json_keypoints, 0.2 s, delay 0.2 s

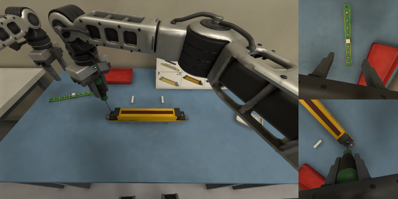R 419 157 177, 0 0 -100, -85 52 0, 29. L 571 379 152, 0 0 -100, 100 -5 0, 63. Base. Head -2 49. Camera 118 -3 466, 66 -3 -75, -4 -100 0
{"right": {"points": [419.0, 157.1, 297.0, 440.3, 144.4, 177.0, 398.5, 169.9, 176.9]}, "left": {"points": [571.0, 379.2, 272.0, 612.9, 377.3, 152.2, 529.7, 381.1, 151.9]}, "base": [0.0, 0.0, 0.000], "head": [-0.042, 0.850]}

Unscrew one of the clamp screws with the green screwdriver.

{"right": {"points": [421.4, 156.5, 296.9, 423.5, 136.9, 176.9, 419.7, 176.0, 176.9]}, "left": {"points": [570.9, 379.1, 272.0, 612.9, 377.2, 152.1, 529.6, 381.0, 151.9]}, "base": [-0.1, 0.0, 0.000]}
